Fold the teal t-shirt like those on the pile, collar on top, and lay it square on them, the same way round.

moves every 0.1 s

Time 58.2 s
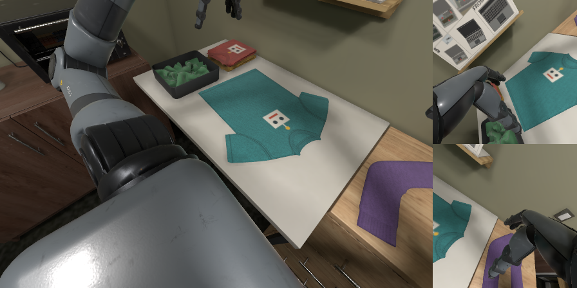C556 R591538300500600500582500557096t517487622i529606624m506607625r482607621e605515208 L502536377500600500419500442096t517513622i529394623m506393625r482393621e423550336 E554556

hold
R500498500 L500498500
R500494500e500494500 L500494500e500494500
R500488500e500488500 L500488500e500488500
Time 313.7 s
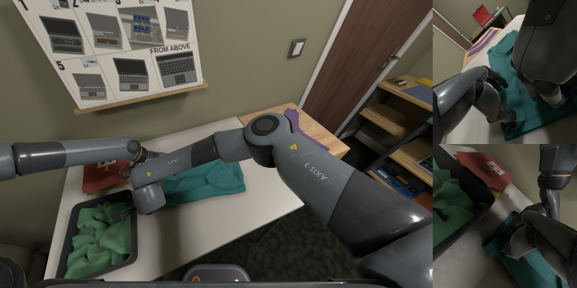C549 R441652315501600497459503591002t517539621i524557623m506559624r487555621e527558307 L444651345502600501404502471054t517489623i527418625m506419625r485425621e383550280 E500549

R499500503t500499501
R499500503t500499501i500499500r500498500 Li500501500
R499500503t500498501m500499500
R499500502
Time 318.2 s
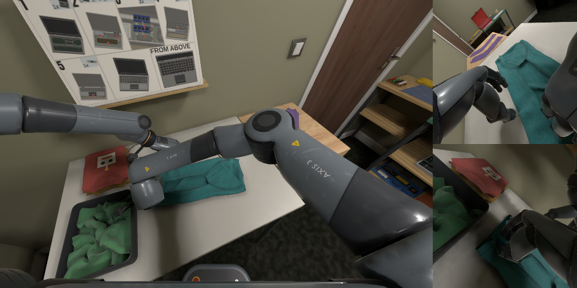C549 R440648318500600500459500591024t517527624i525567624m506567624r486566621e528555307 L454636351500600500403500475054t517487623i527417625m506418625r484418621e395529292 E500549

R500501501502500501500t500496500i500503500m500503500 L520495504t500496500i500505500m500505500r500505500
R500500501502500501500 L521495504t500496500i500505500m500505500r500505500
R499500502502500501500r500501500 L521496504i500505500m500505500r500505500
R499501502502500501500 L521497504t500496500i500505500m500505500r500505500
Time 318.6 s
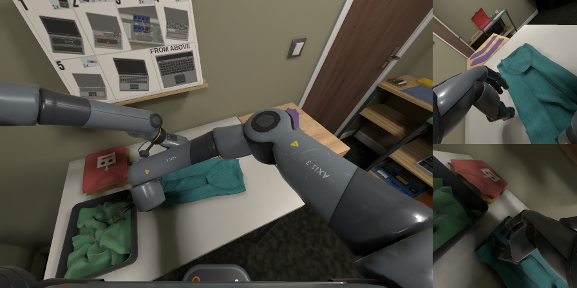C549 R439648319498600503459496591031t517523623i526570624m506570624r485570621e527555307 L464634353500600500403500475042t517483623i526424625m506425625r485425621e401527297 E500549

R499501502502500501500 L521496504i499505500m500505500r500505500
R499501503502500501500 L521497503t500496500i499505500m500505500r500505500
R499501504502500501500 L521498503t500496500i499505500m500505500r500505500
R498500505502500501500 L521499503t500496500i499506500m500505500r500505500
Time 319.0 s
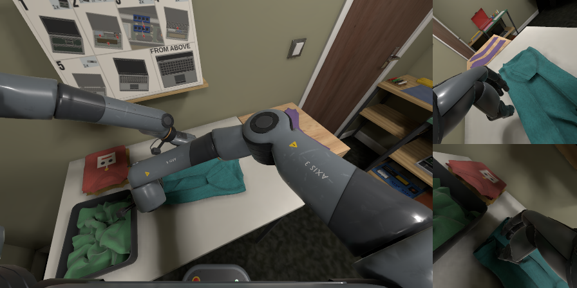C549 R439648321497600506459493591031t517523624i526570624m506570624r485570621e527556307 L473633354500600500403500475033t517479623i526429625m506430625r485430621e407525300 E500549

R498500506503500501500 L521500502t500496500i499506500m500505500r500505500e517496509
R498500507e501506499 L521500499500499499500t500496500i499506500m500505500r500505500e518494508
R498500507502500501500e503509500 L522500498t500496500i499506500m500505500r500505500e517495508
R498500507502500501500e504509500 L523501497t500496500i499506500m500505500r500505500
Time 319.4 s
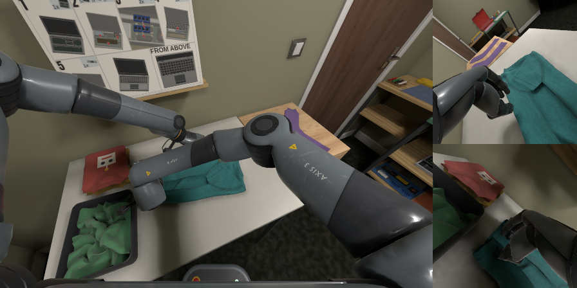C549 R438649324496599510459489591031t517523624i526570624m506570624r485570621e527558307 L483633354501600500403501474020t517474623i525438625m506437625r486437621e415524304 E500549

R498501505502500501500e501508499 L524501496501499500500t500496500i499506500m500506500r500505500
R498501504503500501500 L524501494501499499500t500496500i499506500m500506500r500505500
R499498503502499501500 L523501493t500496500i499506500m500506500r500505500
R500495502501496501500 L522501492t500495500i499507499m500506499r500505500
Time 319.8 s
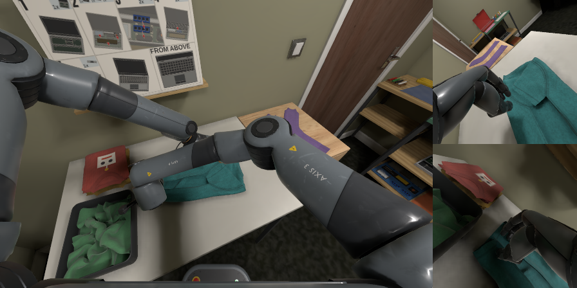C549 R437648326494599512458486590031t517523624i526570624m506570624r485570621e528559306 L494634351502600501404502474008t517469623i524445625m506445625r487443621e423521307 E500549

R501491502501494500500 L521501492500499499500t500495500m500505499r500505500
R502489502500494500500 L521502492t500495500m500503500r500504500
R501488501500493500500 L520502491t500495500r500503500
R500500500500500500500 L500500500t500495500
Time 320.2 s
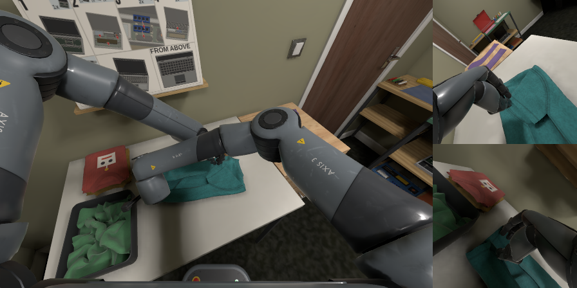C549 R437644327493599513450486585031t517523624i526570624m506570624r485570621e530555308 L502634348503600501404503473000t517463624i524449624m506448625r487448621e432519309 E500549

Lt500495500
Lt500495500
Lt500496498i500502499m500502499
Lt501496498i500503499
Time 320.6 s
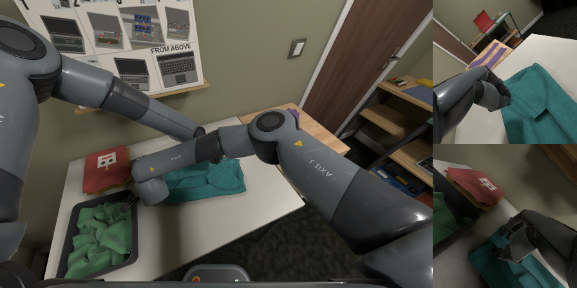C549 R437646326493599512453486587031t517523624i526570624m506570624r485570621e530557308 L499634349503600501404503473000t516460623i524448624m506449624r487449621e430520308 E500549

hold
R501497498500499500500t500505500i500496500m500496500r500495500 L499499503t501499500i500499500m500498500r500497500
R501493497500496500500 L495498509t500508501i501490501m500488501r499488501
R501491496500494500500t500505500i500496500m500496500r500495500 L493497513500501501500t500517501i502481501m500483501r499484501e489509500
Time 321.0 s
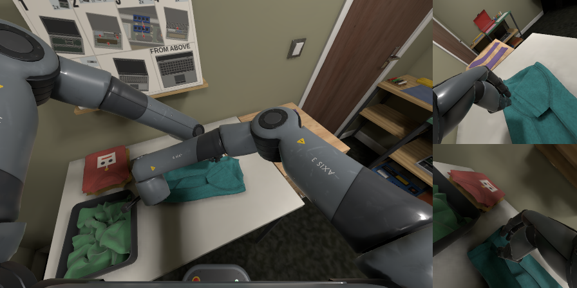C549 R437644326493599512451486586025t517526624i525567624m506567624r486567621e531555308 L498634351503600501404503473000t517462623i524446625m506446624r487445621e428521308 E500549

R502490495499494500500t500504500i500496500m500496500r500495500 L493497513t500519500i501484500m500482500r498482500e485511499
R503489495499494499500t500504500i500496500m500496500r500495500 L493497513i501487500m500487500e486512499
R504490494500494499500t500504500i500496500m500496500r500495500 L491497513m500492500r499493499e489509499
R504491494500493500500t500504500i500496500m500496500r500495500 L491498512499501501500
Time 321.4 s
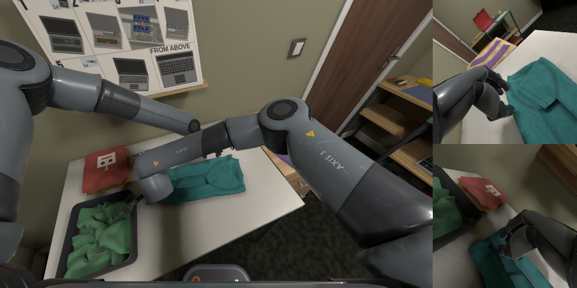C549 R439639323492599511442486580014t517532624i525562625m506562624r486560621e534551310 L494632358501600500404501474037t517480623i526427625m506427625r485427621e423525308 E500549

R505491493499493500500t500504500i500495500m500496500r500495500 L490497512
R506493493499492500500t500504500i500495500m500495500r500495500 L490498509
R506494493499491499500t500504500i500495500m500495500r500495500 L490498506500500501500
R509494492499490499500t500504500i500495500m500495500r500495500 L490498504
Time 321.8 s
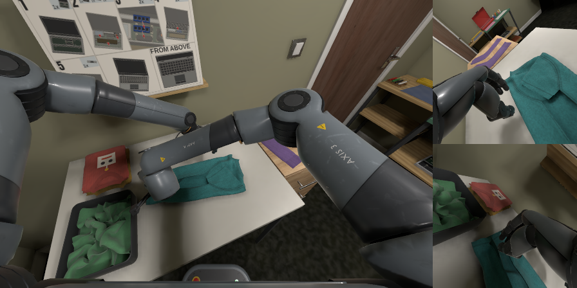C549 R441636320492599509432488572004t517536624i524556625m506556624r487554621e538547311 L490632361500600500403500474038t517480623i526427625m506426625r485426621e419528307 E500549

R514495491500489499500t500504500i500495500m500495500 L489498502
R519496490499488500500t500504500i500495500m500495500 L487498501
R523495491499488500500t500501500i500499500m500499500 L485499499
R527496492499487499500t501510497i499493498m500497499 L483499498500499500500
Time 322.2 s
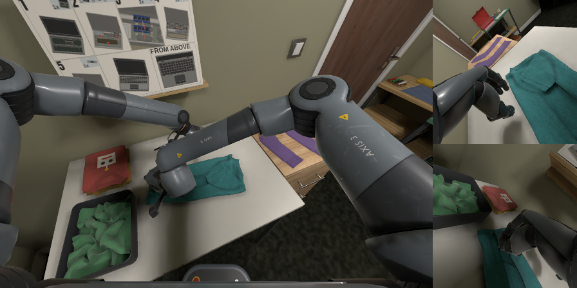C549 R450634316491599507420489559000t517539624i524553625m506552624r487551621e547542313 L484631361500600500403500474038t517480623i526427625m506426625r485426621e415529306 E500549

R530497493500487499500t503523491i499486494m500494497 L481499498
R531497494500487499500t505533483i498480490m500490495 L479499498
R532497496499487499500t504524489i499485493m500494497 L479499497e487499492
R532498499499487499500t503515493i499490495m500496498 L478499495500499500500
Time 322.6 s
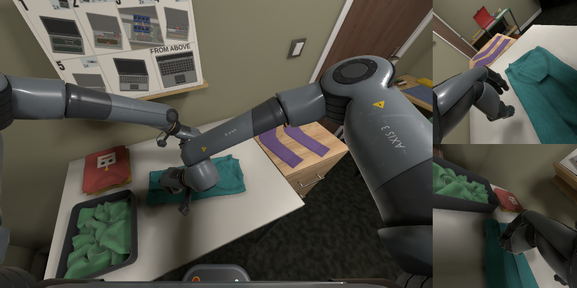C549 R464633313491599505410490542000t516545622i524552625m506550624r487551621e558534312 L475631360500600500404500473038t517480623i526427625m506426625r485426621e408529302 E500549

R531499502499487499500t501506497i500494498m500499500 L478499495
R530499506499489498500t500499500i500498500m500501501 L477499495500499500500
R529499509499491498500 L477499495
R530500511500493499500t500500499i500498499 L478499494
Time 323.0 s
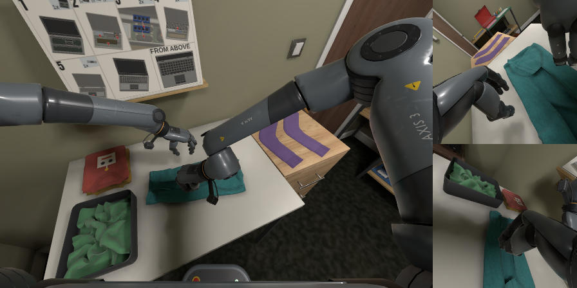C549 R477633316492600503404491527000t516542623i524552625m506551625r487551621e562522309 L465630358500600500404500472038t517480623i526427625m506426625r485426621e401529297 E500549

R532501513500493499500 L480500494500499500500
R535502513500493499500 L482500495e491497491
R535501514500494499500 L483500494
R534502514499493499500 L482501494
